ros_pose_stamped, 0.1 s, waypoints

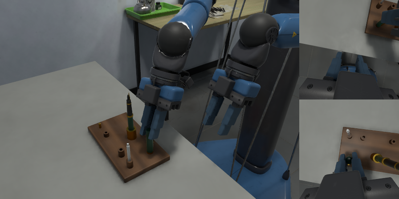R 541 59 81, 42 11 -90, 26 -97 0, 16. L 414 153 99, 41 -1 -91, -3 -100 0, 36. Base. Camera 806 441 473, -48 -69 -54, -81 59 -3
right_pose: {position: {x: 0.5407, y: 0.0595, z: 0.0815}, orientation: {x: -0.967, y: -0.126, z: -0.219, w: 0.028}}
right_gripper: {position: 0.0164}
left_pose: {position: {x: 0.4144, y: 0.1527, z: 0.0989}, orientation: {x: 0.977, y: -0.015, z: 0.212, w: 0.001}}
left_gripper: {position: 0.0363}
base: {forward: 0.0000, left: 0.0000, turn_left: 0.000}

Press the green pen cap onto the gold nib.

right_pose: {position: {x: 0.5405, y: 0.0561, z: 0.1364}, orientation: {x: -0.968, y: -0.121, z: -0.217, w: 0.031}}
right_gripper: {position: 0.0000}
left_pose: {position: {x: 0.4143, y: 0.1527, z: 0.0990}, orientation: {x: 0.977, y: -0.017, z: 0.213, w: 0.003}}
base: {forward: 0.0005, left: 0.0002, turn_left: 0.000}
